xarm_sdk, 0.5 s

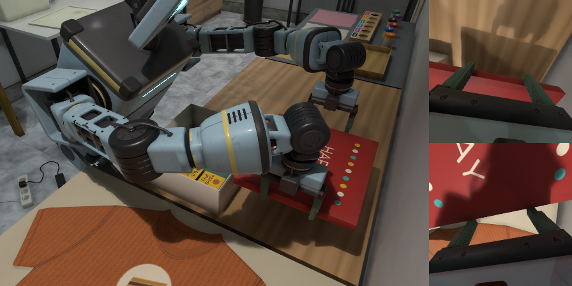R 670 -202 134, -1 1 -100, 100 -1 -1, 100. L 673 126 133, 0 -2 -100, 100 -1 0, 100. Base. Camera 751 -678 683, -37 67 -64, 88 48 0
right.set_servo_cartesian([669.8, -201.7, 133.9, -179.5, -0.3, 89.4])
right.set_gripper_position(772)
left.set_servo_cartesian([673.2, 126.3, 133.5, 180.0, 1.0, 89.5])
left.set_gripper_position(773)
base.move(0.0, 0.0, 0.0)

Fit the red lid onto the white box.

right.set_servo_cartesian([615.3, -201.3, 139.4, -179.6, -1.3, 89.4])
left.set_servo_cartesian([617.7, 115.2, 139.2, 180.0, 2.0, 89.4])
